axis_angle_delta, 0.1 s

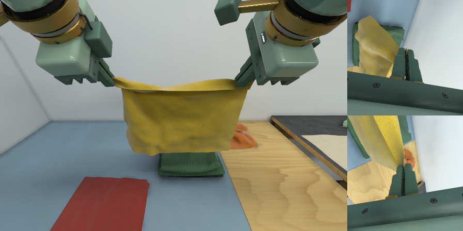R 470 -149 1232, 67 0 -75, 75 0 67, 3. L 468 142 1235, 67 0 -75, 74 9 66, 4. Base. Head 0 31. Camera 191 0 1312, 85 0 -52, 0 -100 0

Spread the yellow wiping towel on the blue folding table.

right position: 0.0 0.0 0.0; gripper: 0.5
left position: 0.0 0.0 0.0; gripper: 0.6
base: 0.0 0.3 0.0
